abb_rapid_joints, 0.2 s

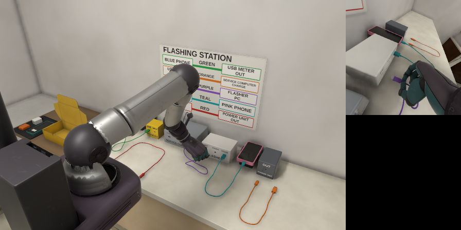R joints 14 75 33 84 84 -63 -11, 617 -30 967, 30 3 -95, -3 -100 -5, 0, tips 18 39 106, 19 54 108, 7 45 63, -10 42 57, -22 41 51. Torso joints 935. Base. Camera -258 -480 1723, 73 50 -47, 56 -83 -2
MoveAbsJ [13.6,75.2,32.6,83.7,84.3,-62.7,-10.6], vmax, fine, tool0;
g_MoveTo 0.0;
Set_thumb [17.5,38.5,105.6];
Set_index [19.1,54.3,107.7];
Set_middle [6.5,44.8,63.2];
Set_ring [-10.3,42.5,56.5];
Set_little [-22.1,41.3,51.2];
Set_torso [935.3];
Set_base [0.0,0.0,0.0];

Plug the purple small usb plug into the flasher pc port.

MoveAbsJ [14.8,75.7,33.5,81.1,84.9,-60.4,-14.8], vmax, fine, tool0;
Set_thumb [17.8,41.8,103.7];
Set_index [19.5,50.3,105.1];
Set_middle [6.5,44.8,63.1];
Set_ring [-10.4,42.6,56.4];
Set_little [-21.8,41.3,51.1];
